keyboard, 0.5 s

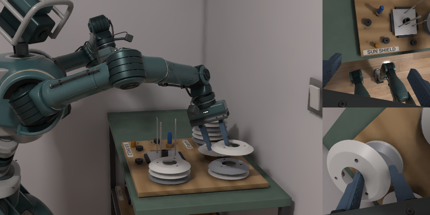R 169 466 1367, 32 95 -8, -91 33 24, 42. L -145 342 1670, 34 92 -21, -15 -17 -97, 110. Base. Camera 582, 0 25 97, 100 0 0

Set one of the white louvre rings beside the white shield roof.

R> a1 r43 s77 e3 x15
